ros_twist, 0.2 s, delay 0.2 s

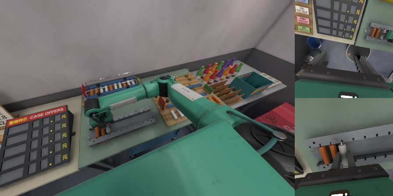R 453 106 894, 0 0 -100, -1 -100 0, 20. L 352 414 1173, 0 0 -100, 0 -100 0, 110. Base. Head -22 50. Camera 126 -26 1475, 59 -24 -77, -37 -93 0

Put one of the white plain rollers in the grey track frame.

right_twist: {linear: {x: 0.003, y: -0.006, z: -0.025}, angular: {x: 0.00, y: 0.00, z: 0.00}}
right_gripper: {position: 0.012}
left_twist: {linear: {x: 0.000, y: 0.000, z: 0.000}, angular: {x: 0.00, y: 0.00, z: 0.00}}
left_gripper: {position: 0.110}
cmd_vel: {linear: {x: 0.000, y: 0.000}, angular: {z: 0.00}}
head: {pan: 0.00, tilt: 0.00}
